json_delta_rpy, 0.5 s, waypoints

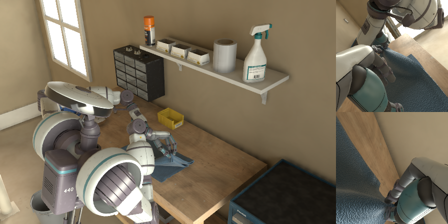R 581 91 135, 9 -62 -78, 100 3 9, 5, tips 20 37 155, 30 64 155, 5 61 155. L 567 331 135, 1 -20 -98, 0 98 -20, 50, tips 22 -23 153, 30 -93 154, 6 -94 155. Camera -391 -1009 1255, 57 65 -50, 74 -67 -3

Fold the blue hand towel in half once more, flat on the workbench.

{"right": {"position": {"x": 2.2, "y": 10.5, "z": 7.2}, "rotation": {"roll": -10.0, "pitch": 0.0, "yaw": -0.1}, "grip": 0.00, "thumb": {"thumb_x": 2.0, "thumb_y": 8.8, "thumb_z": -2.0}, "index": {"index_x": 0.0, "index_y": -4.1, "index_z": -1.0}, "middle": {"middle_x": 0.5, "middle_y": -2.2, "middle_z": -1.2}}, "left": {"position": {"x": -0.2, "y": -0.3, "z": -0.3}, "grip": 0.43, "thumb": {"thumb_x": -0.2, "thumb_y": 0.2, "thumb_z": -0.1}, "index": {"index_x": 0.0, "index_y": 0.1, "index_z": 0.0}, "middle": {"middle_x": -0.1, "middle_y": -0.4, "middle_z": -0.4}}}
